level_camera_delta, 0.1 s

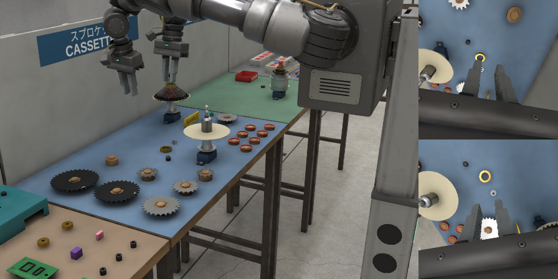R -134 406 1520, -10 98 -14, -81 0 58, 22. L -239 406 1377, 10 98 14, -81 0 59, 22. Base. Camera 648, 0 38 93, 100 0 0

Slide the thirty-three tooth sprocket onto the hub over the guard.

R500500500500500500500 L500500500 B503500504
